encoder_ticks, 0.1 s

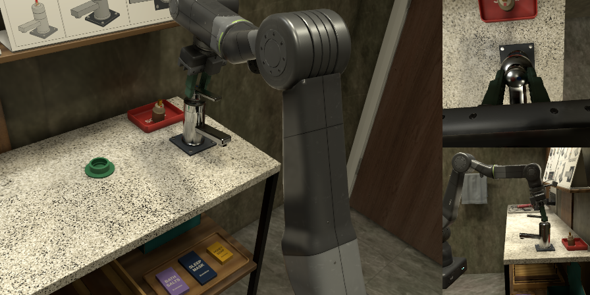R joints -3 34 56 3 77 -14, 673 -25 976, 23 7 -97, 28 -96 0, 30. Torso joints 282. Base. Camera -210 382 1471, 72 -40 -56, -44 -90 8
2019,2436,2682,2086,2922,1889,30,282,0,0,2048

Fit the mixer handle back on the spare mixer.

2019,2441,2692,2086,2913,1889,21,281,0,0,2048
